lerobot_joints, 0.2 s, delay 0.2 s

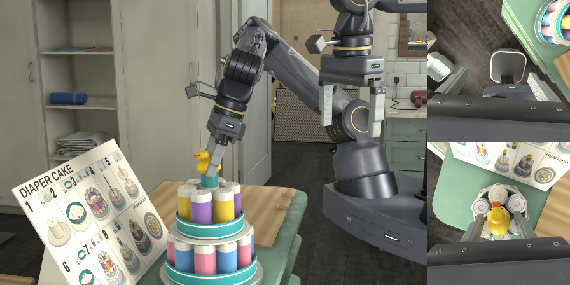R joints 12 40 53 90 -67 76 76, 543 -121 249, 32 -12 -94, -36 -93 0, 55. L joints -23 13 -1 85 -18 90 24, 416 162 375, 0 0 -100, 0 -100 0, 110. Torso joints 576. Base. Camera 1102 884 576, -48 -85 -23, -87 50 -2
{"right_j1.pos": 12.5, "right_j2.pos": 40.4, "right_j3.pos": 52.7, "right_j4.pos": 90.0, "right_j5.pos": -67.5, "right_j6.pos": 76.3, "right_j7.pos": 75.7, "right_grip.pos": 50, "left_j1.pos": -23.5, "left_j2.pos": 12.6, "left_j3.pos": -1.0, "left_j4.pos": 84.9, "left_j5.pos": -18.3, "left_j6.pos": 90.4, "left_j7.pos": 23.6, "left_grip.pos": 100, "t1.pos": 575.9, "forward.pos": 0.0, "left.pos": 0.0, "turn_left.pos": 0.0}

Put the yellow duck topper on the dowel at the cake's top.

{"right_j1.pos": 11.7, "right_j2.pos": 38.7, "right_j3.pos": 55.6, "right_j4.pos": 85.7, "right_j5.pos": -65.4, "right_j6.pos": 81.5, "right_j7.pos": 72.6, "right_grip.pos": 50, "left_j1.pos": -23.5, "left_j2.pos": 12.6, "left_j3.pos": -1.0, "left_j4.pos": 85.0, "left_j5.pos": -18.3, "left_j6.pos": 90.4, "left_j7.pos": 23.6, "left_grip.pos": 100, "t1.pos": 576.1, "forward.pos": 0.0, "left.pos": 0.0, "turn_left.pos": 0.0}
